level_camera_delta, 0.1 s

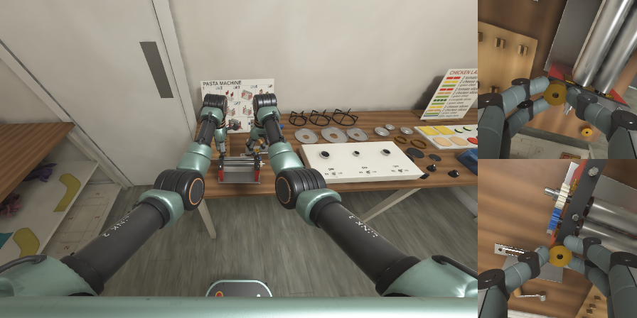R 87 541 522, -1 100 1, -92 -1 -39, 14, tips 0 -16 145, 12 15 146, -12 17 146. L -81 541 521, 0 100 2, 30 2 -96, 14, tips 0 16 145, 12 -16 146, -12 -14 146. Base. Head 0 49. Camera 671, 0 76 65, 100 0 0

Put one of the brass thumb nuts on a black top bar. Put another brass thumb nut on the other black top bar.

R500501500500560500486t500524488i500485494m500477490 L500500501500559500486t500478489i500522489m500518491 B500500500 E500500
